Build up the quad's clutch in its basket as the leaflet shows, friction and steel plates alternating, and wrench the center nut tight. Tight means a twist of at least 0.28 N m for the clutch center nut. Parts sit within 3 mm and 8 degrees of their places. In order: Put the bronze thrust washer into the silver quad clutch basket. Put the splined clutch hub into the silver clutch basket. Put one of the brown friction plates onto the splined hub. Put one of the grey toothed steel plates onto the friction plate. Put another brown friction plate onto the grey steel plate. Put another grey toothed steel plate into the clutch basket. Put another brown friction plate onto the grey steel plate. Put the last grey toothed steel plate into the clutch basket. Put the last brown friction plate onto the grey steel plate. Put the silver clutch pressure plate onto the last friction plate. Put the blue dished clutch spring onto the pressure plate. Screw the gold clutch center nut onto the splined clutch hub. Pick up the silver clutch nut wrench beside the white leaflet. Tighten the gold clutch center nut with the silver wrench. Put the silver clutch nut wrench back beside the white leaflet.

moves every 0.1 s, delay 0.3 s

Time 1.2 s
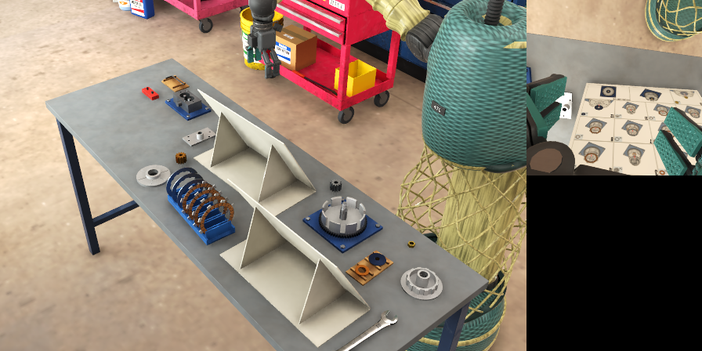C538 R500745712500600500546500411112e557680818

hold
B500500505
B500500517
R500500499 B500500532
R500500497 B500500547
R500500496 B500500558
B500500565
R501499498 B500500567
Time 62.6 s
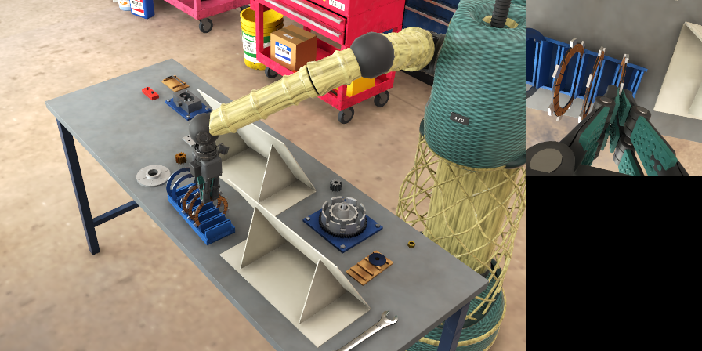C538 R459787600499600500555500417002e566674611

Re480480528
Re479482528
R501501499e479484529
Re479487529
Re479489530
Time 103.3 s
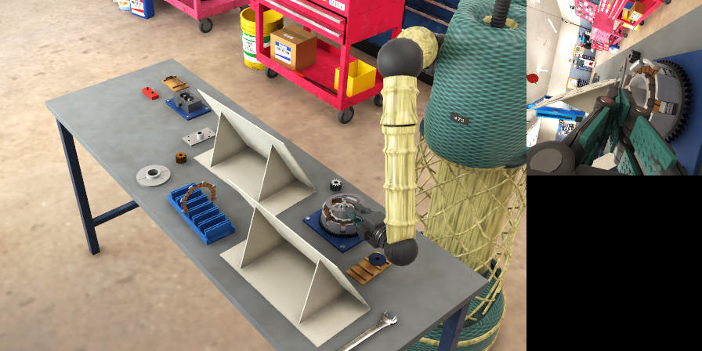C538 R565795588463522590508597479001e585679599

hold
hold
hold
hold
R500500501
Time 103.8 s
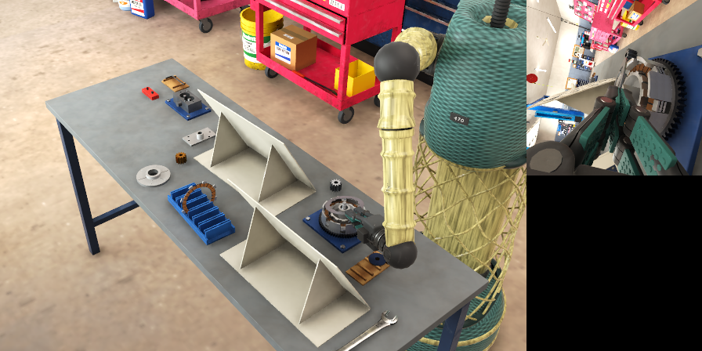C538 R565797588463523590508597479001e584681599

hold
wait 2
R500502500501500501500
R500505500
R500508500
R500509500
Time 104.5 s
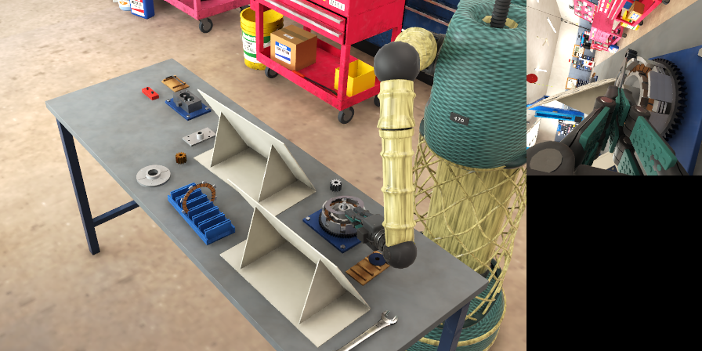C538 R565797588463522590508597479001e584682598

R500507500
R500505500
hold
R500501500500500500509
hold
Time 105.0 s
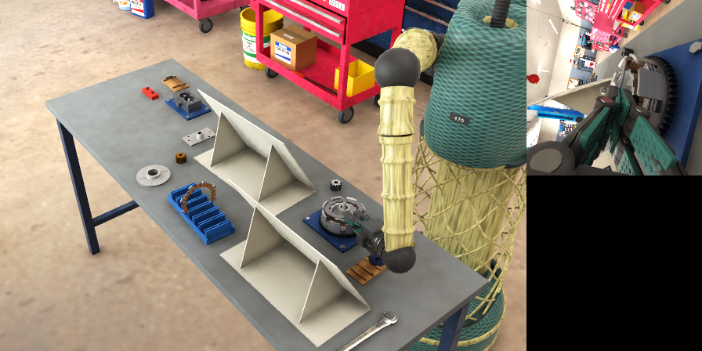C538 R565801588463521590507598480001e584685597

hold
R501499498
R502498496
R503498494
R503498493
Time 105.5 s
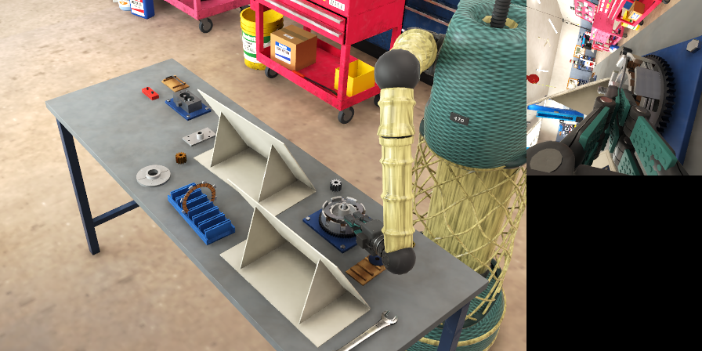C538 R565802588463522590507598480002e584686597

R503499494
R502499496e499503499
hold
hold
hold
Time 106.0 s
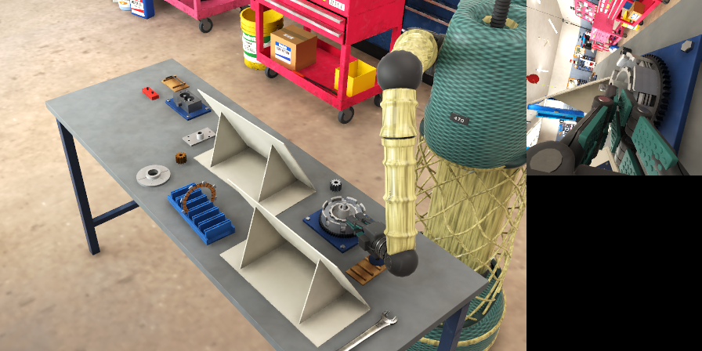C538 R566801585463522590507598480005e585686596

hold
R501496498
R501492497
R499488498
R494486500
R483484503498500499500e489485510
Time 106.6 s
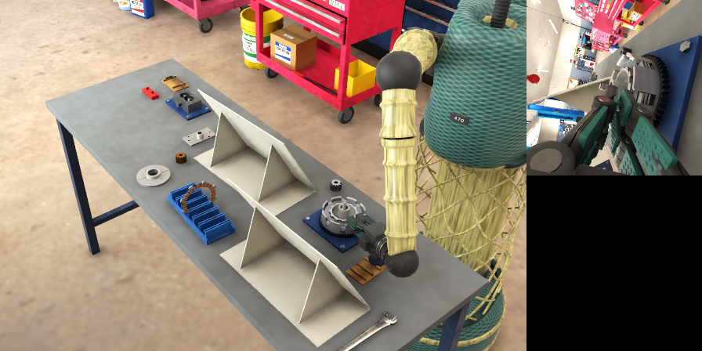C538 R566800584463521590507598480005e585686596

R473484506496500498500e481480516
R462483509491500496500e473471525
R455481511486500494513e467463534
R450480513482499492500e461457544
R446480514480497491500e458457553
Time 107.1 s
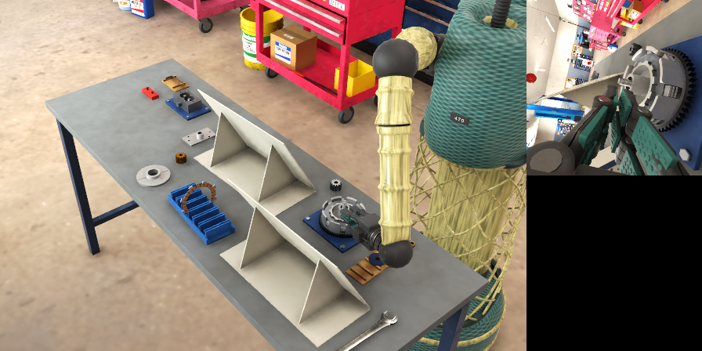C538 R559793585463525590508597477005e581679601

R444481515479496490500e456460560
R444482515479496490500e455465565
R443483515479496490500e455472568
R443485516479496490500e455480572
R443487517480495489500e455488576
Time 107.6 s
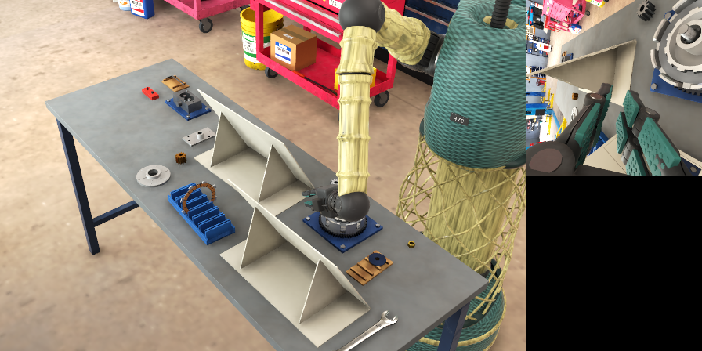C538 R531783592466558574523582447018e560657626

R442488517480495489500e455497577
R443490516480496489500e457506577
R444492516481496489500e460514575
R445496516481496489500e462523571
R445498515482496489500e465531567
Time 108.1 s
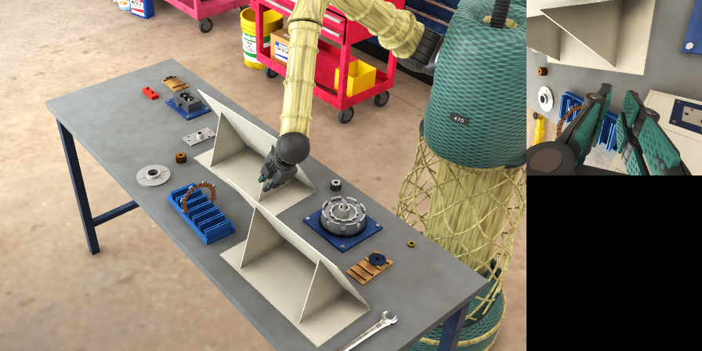C538 R500775602476587543542549424018e536648667

R447501515484497490500e470535555
R450503513486498491500e476535541
R456505510491499494500e483529524
R463507508495500498500e488522509
R472508505498500500500e492515501
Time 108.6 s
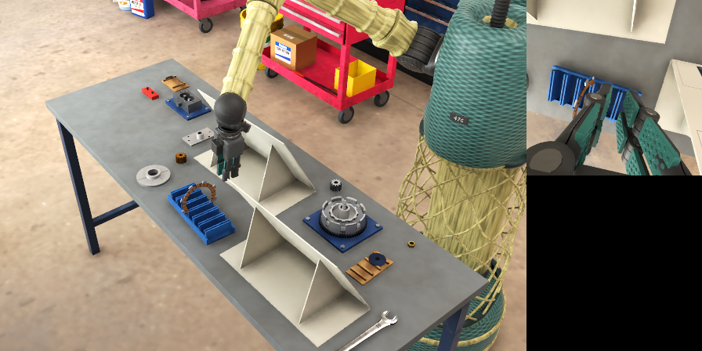C538 R467773612496600507554508416018e514665708

R479508503e494512496
R487507502
R494506501
R498503500
hold
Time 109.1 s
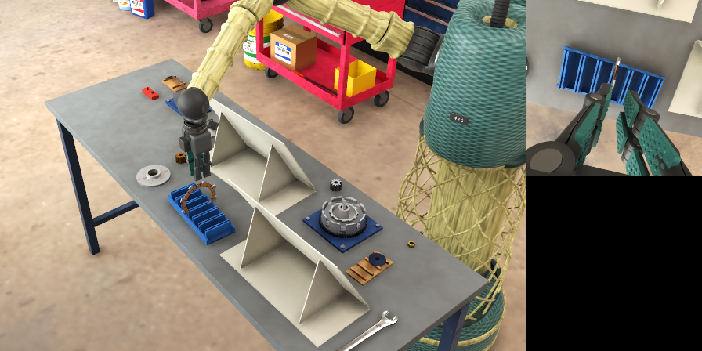C538 R449777616500600500555500416018e510674709

hold
hold
hold
hold
hold
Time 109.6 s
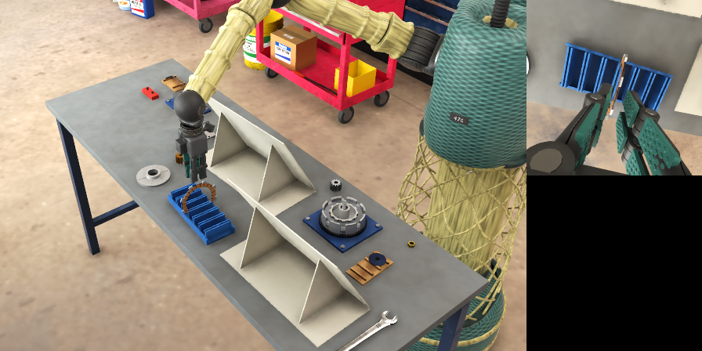C538 R448779616500600500555500416018e510675709

R501499499
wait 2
R501502500
R502505500
R502510499
R502513499
R501514500500500499500
R501512500
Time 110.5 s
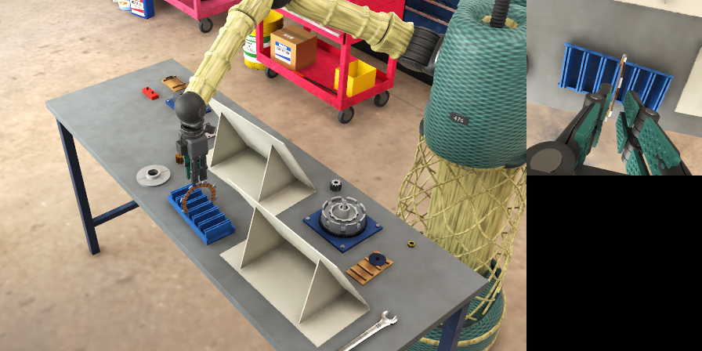C538 R449781616500600500555500416018e509675708

R501509500
R501505499
R501502499
hold
R501499500500500501482
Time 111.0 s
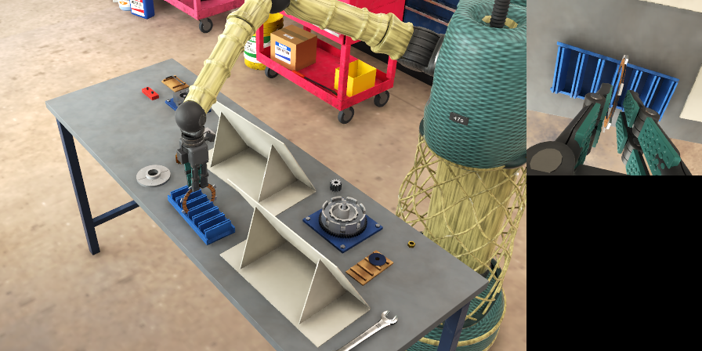C538 R449787616501600500555500416018e508678706

hold
R501499500500500500500
hold
hold
hold
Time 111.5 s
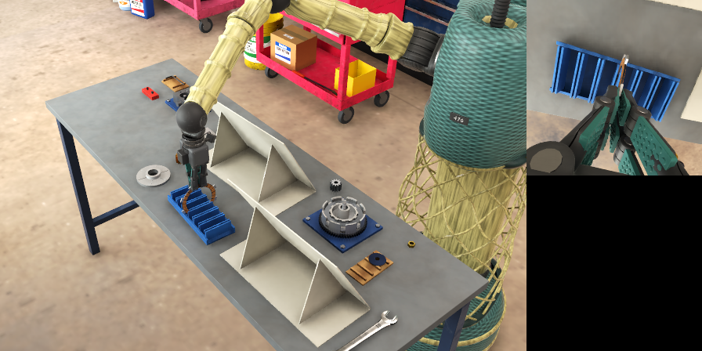C538 R449788616500600500555500416003e508678706

R501495499
R501490499
R501481500e502495505
R501475500e503493507
R502474500e504491506
R506476499e504490505
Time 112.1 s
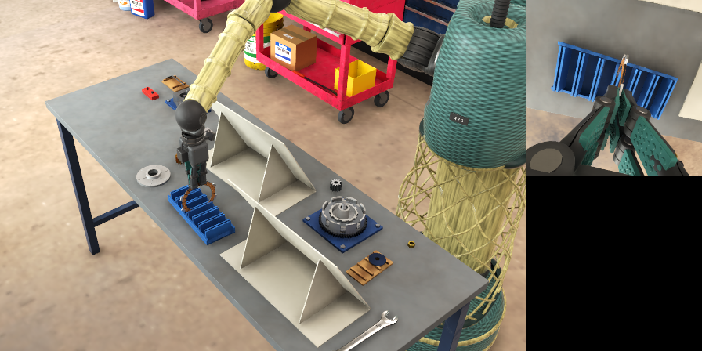C538 R449785615500600500555500416002e509677706

R515481496
R524484494
R534486493501502500500
R543485491500503500500e510481504
R551484489500504500500e511479504
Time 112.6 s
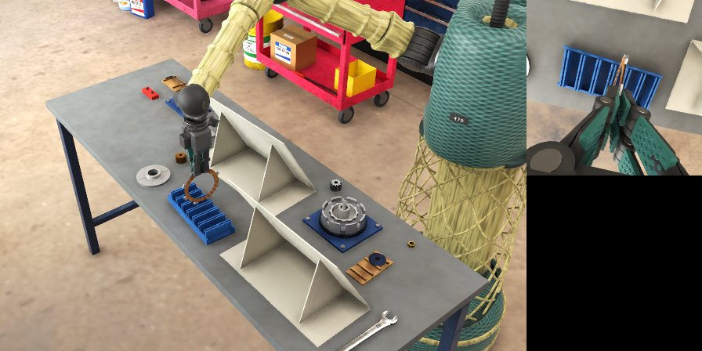C538 R453773614500600500555500416002e511672710

R557485489501505499500e514476500
R560487489503506500500e517473491
R560491489506506503500e519472482
R557494489513506506500e522472464
R553497490519505509500e529471444
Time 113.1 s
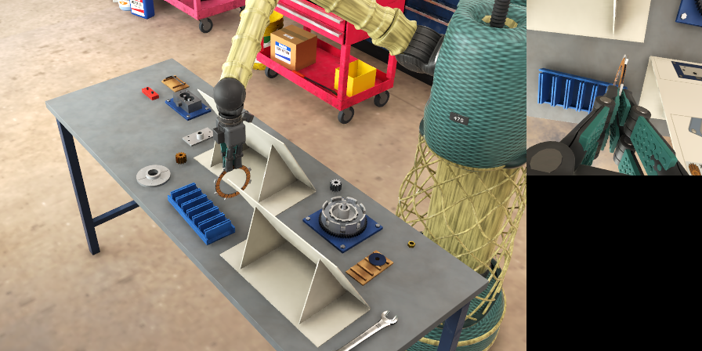C538 R479765609499600501548501412002e517660711

R550500490522505510500e536472431
R549503490523505510500e540478425
R550505490523505509500e541488423
R549509490523505509500e541498422
R548511489524506509500e541507421
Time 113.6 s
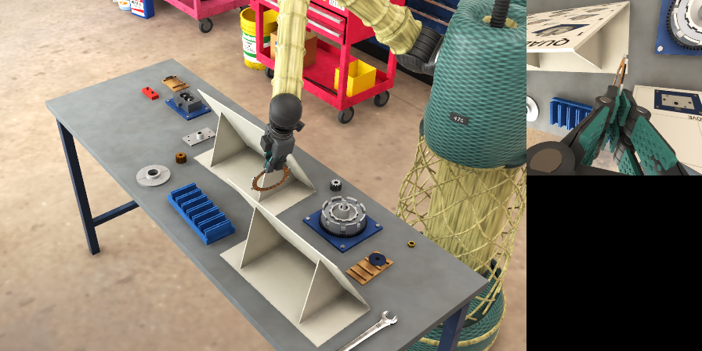C538 R509763603486594531537533413002e532644688

R550516487526506509500e542519418
R552520486527505509500e542531417
R552525485528505509500e542542419
R550528484528504509500e542552423
R544530485526502507500e538556434
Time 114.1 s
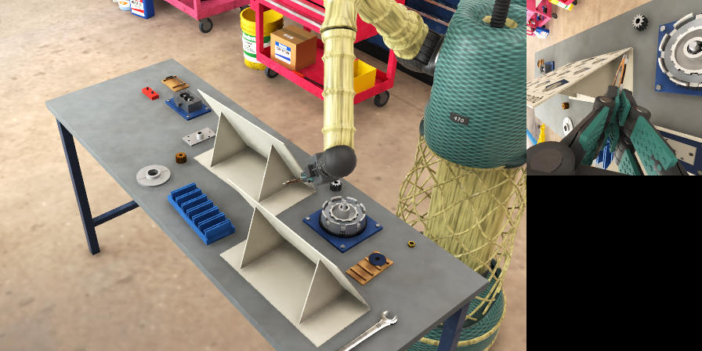C538 R535769597478568570520574435002e554644646

R537530486522501506500e531556447
R529529489515500504500e523547462
R520528493509500502500e514537475
R511525496e506527485
R505523498e500521491
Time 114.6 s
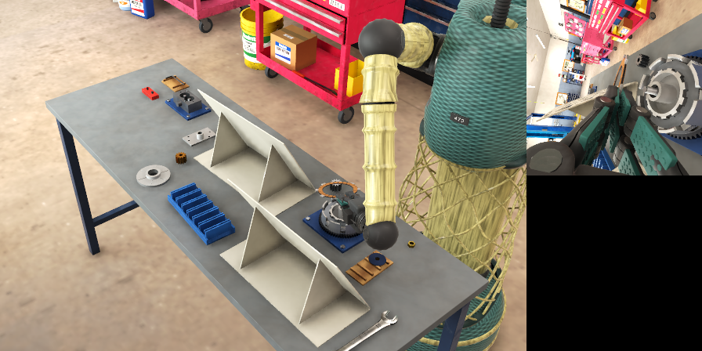C538 R560786588475523594505597477002e576675605

R501517500
R500512501
R500506500
hold
hold
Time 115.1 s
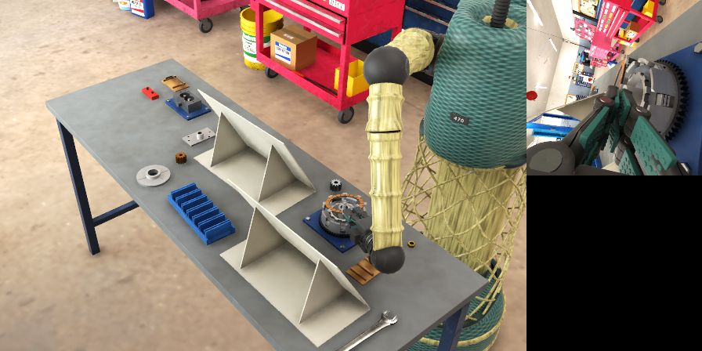C538 R563796586475520595504598480002e578685600

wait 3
R500500501
hold
hold
R500500500
R500502500501500501500
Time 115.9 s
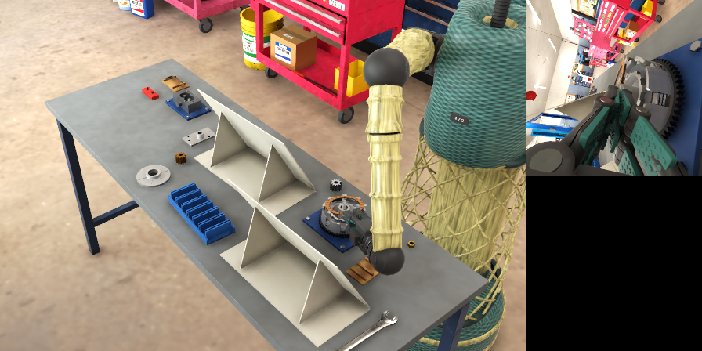C538 R563797586475521595505598480002e577686599

R500505500
R500507499
R500508499
R500507500
R500505501
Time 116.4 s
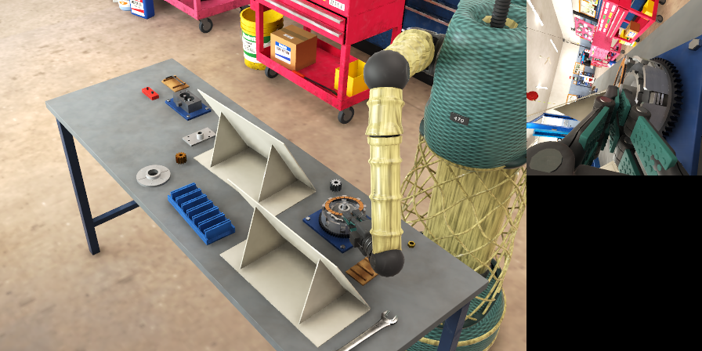C538 R563799586475519595504598481002e578688599

R500503501
R500501500500500500510
hold
hold
R501502498
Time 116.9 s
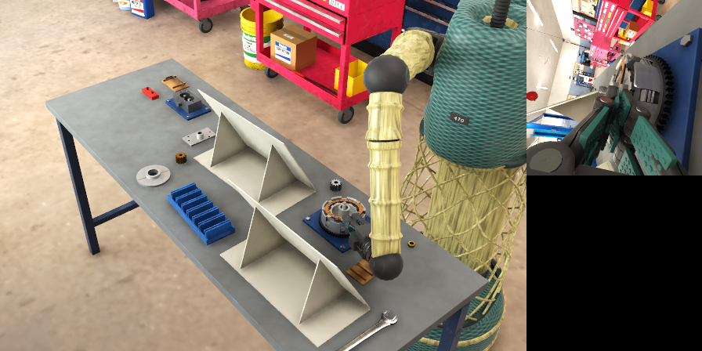C538 R563802586475519595504598481007e578690598

R502500495
R503499491500500500492e500504499
R503499489
R502498491
R502498495
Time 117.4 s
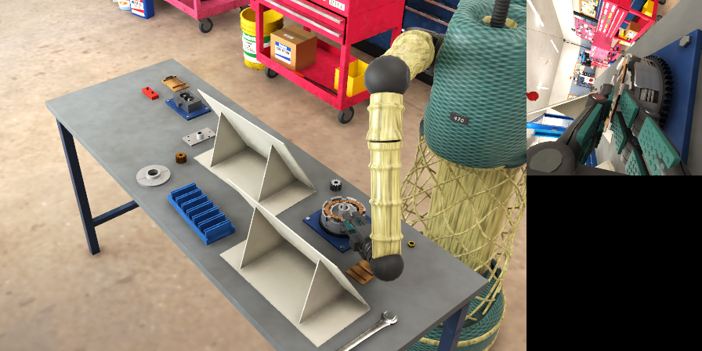C538 R564801585475519595504598481015e578690597

R501499498
hold
hold
hold
R501496499
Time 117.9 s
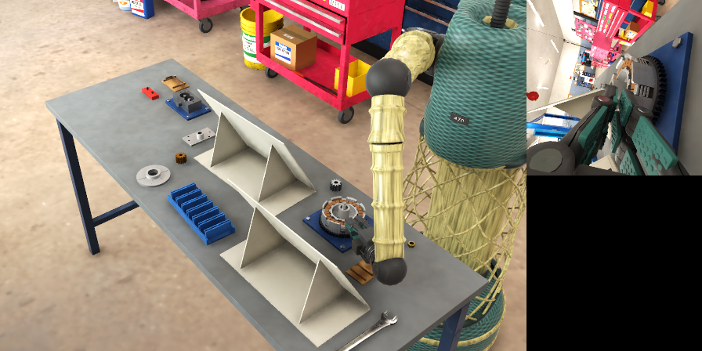C538 R564801582475519595504598481006e579692597

R501491497
R501482497
R500474498499500500500e500479507
R496465500497502499500e494469514
R490457502494504498500e489460522
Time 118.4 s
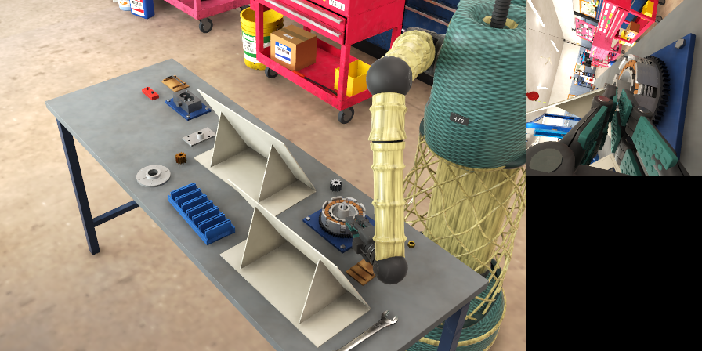C538 R564797581475519595504598481006e580689597

R481451506489509497500e481452532
R473449509484514497540e472448543
R465453511482519498540e464452551
R458459512481522499540e460460555
R453466514480524501540e459467557
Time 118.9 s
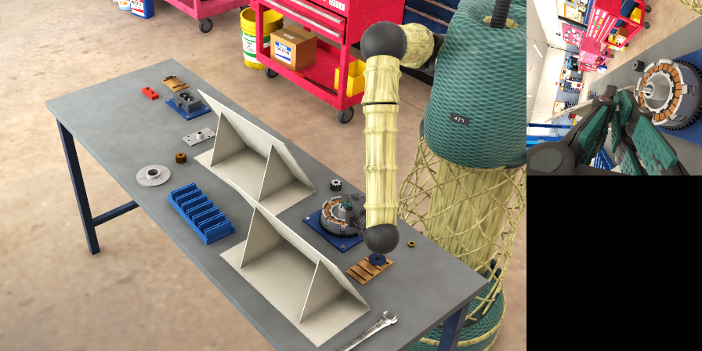C538 R557773583488536593503593464006e572665612

R449471516481525502521e461472558
R447478517481525504500e464478557
R444484518481525506500e468482557
R443490519482525508500e472486555
R443494520483525510500e476489553
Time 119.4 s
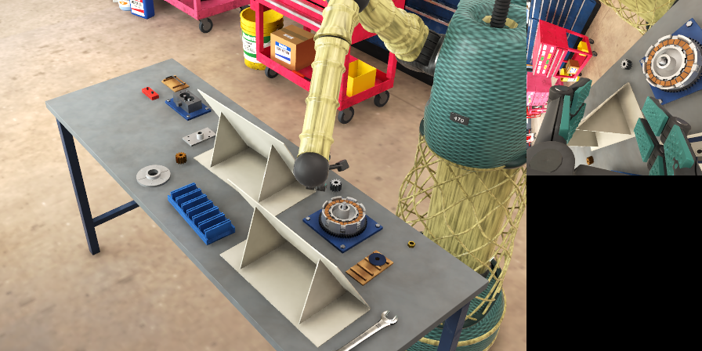C538 R534756590521564574481576438066e555650637

R443499520484525512500e480490550
R443503521485525513500e484492547
R444507522486524514500e488492542
R444510523488524516500e492493537
R444513524490525518500e496493530
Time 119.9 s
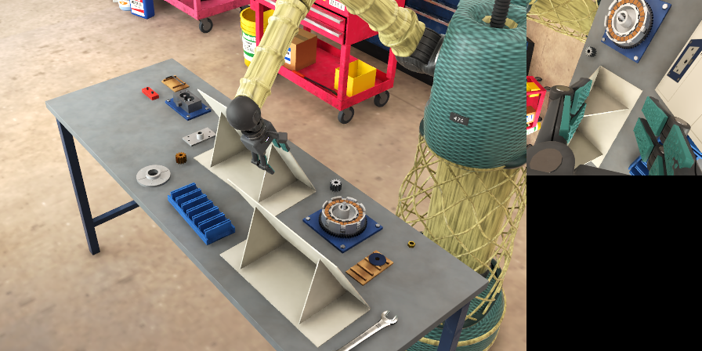C538 R502753602533588534438548437066e541643667

R446516525491525518500e499494522
R447518526493524517500e500496513
R447521527496524515500e498501503
R448523528499525511500e492509497
R450525529500525506500e486517495
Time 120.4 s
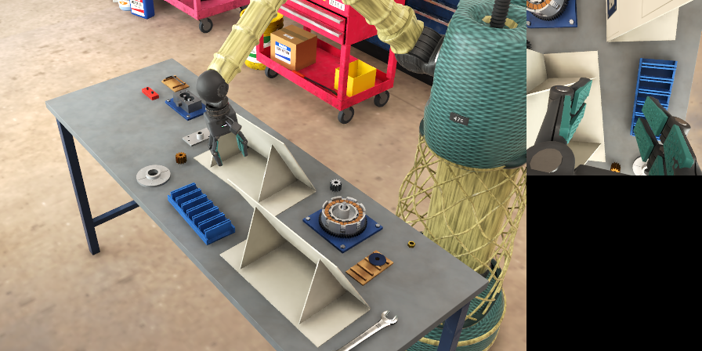C538 R468761617511599502404511474066e536640687

R452527530500525503500e482523495
R453528532501525502500e479527496
R454528532501525501500
R456529532501525501500
R458531533501524501500
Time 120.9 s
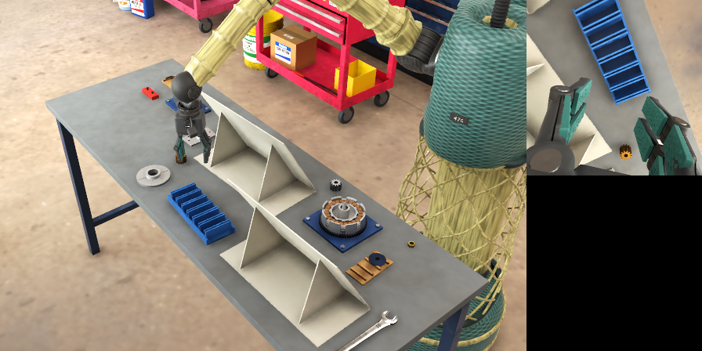C538 R443773633501600499401501517066e529647686

R459531534500523501500e477537502
R462530533500520501500e478537506
R467528531501516501500e481535506
R473525526501510501500
R478521522500506501500
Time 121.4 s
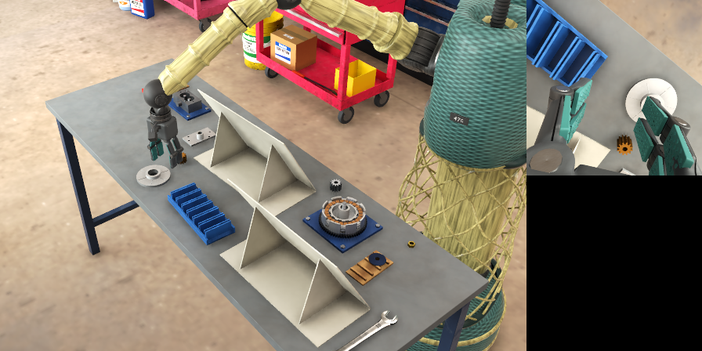C538 R420790652501600499419501559066e517666686

R484517517500503501500
R489514513500502501500
R493510508
R497507504
hold
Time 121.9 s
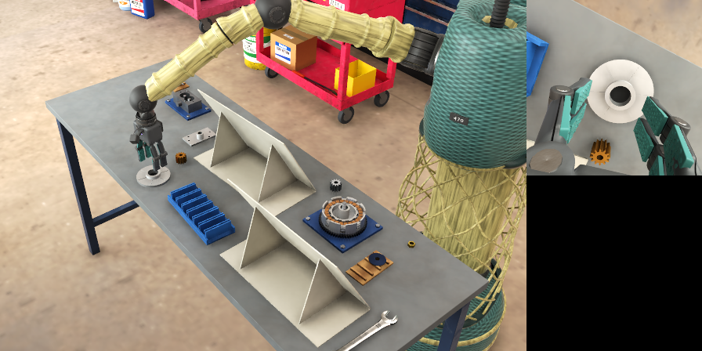C538 R406802665500600500429501571066e508683690

hold
hold
hold
hold
R501499499
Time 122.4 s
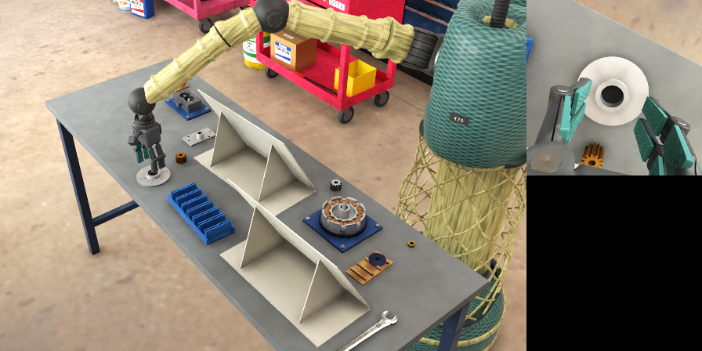C538 R405805667500600500430500571066e507686691

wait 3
R501501500
R502505500
R502510499
R502514499
R502515499
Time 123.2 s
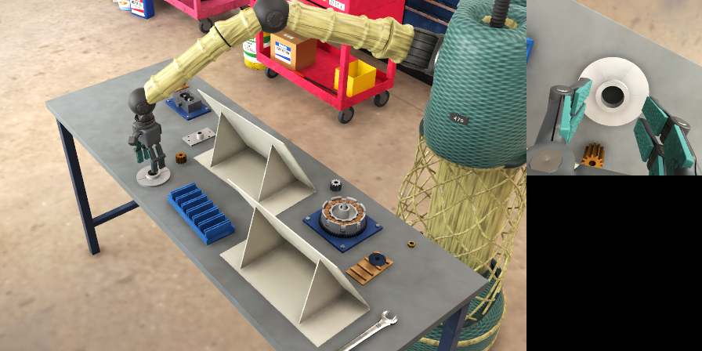C538 R405805667500600500430500571066e507687690

R501513499500500500500
R501509500
R501505500
hold
hold
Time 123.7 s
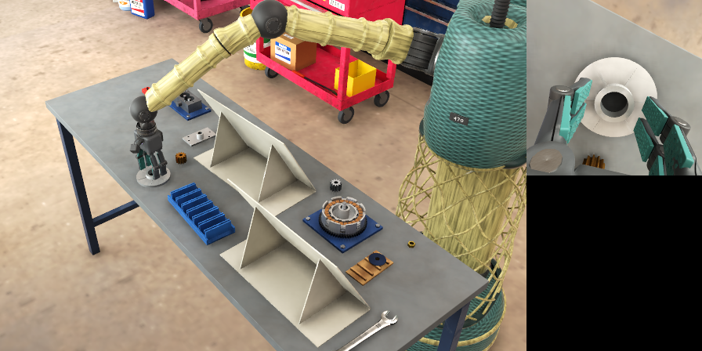C538 R406812666500600500430500571066e506691689

R501499500500500500473
hold
hold
hold
hold
